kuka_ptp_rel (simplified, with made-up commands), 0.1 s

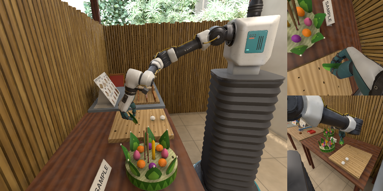R joints -9 68 86 53 -75 36, 307 -627 133, -43 13 -89, 67 -61 -41, 9, tips 15 34 125, 24 58 126, 7 59 125, -10 42 57, -22 42 51. Torso joints 448. Base. Camera 959 -391 493, -91 -23 -33, -23 97 -4

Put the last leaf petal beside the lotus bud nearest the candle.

PTP_REL {A1 0.45, A2 0.22, A3 1.89, A4 1.61, A5 -0.59, A6 -5.52}
GRIP(0.0)
SET_ring({ring_x -0.9, ring_y 0.7, ring_z -0.8})
